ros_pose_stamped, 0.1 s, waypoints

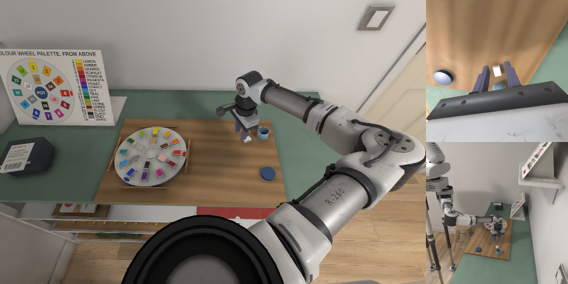R 719 -173 72, 0 1 -100, 95 32 1, 33. Base. Head -7 53. Camera 243 -9 670, 60 -7 -80, -12 -99 0
pose: {position: {x: 0.7190, y: -0.1726, z: 0.0719}, orientation: {x: -0.581, y: -0.814, z: -0.004, w: 0.000}}
gripper: {position: 0.0328}
base: {forward: 0.0000, left: 0.0000, turn_left: 0.000}
head: {pan: -0.121, tilt: 0.926}

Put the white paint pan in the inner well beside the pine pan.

pose: {position: {x: 0.7231, y: -0.2045, z: 0.0510}, orientation: {x: -0.583, y: -0.812, z: -0.004, w: -0.001}}
head: {pan: -0.113, tilt: 0.925}
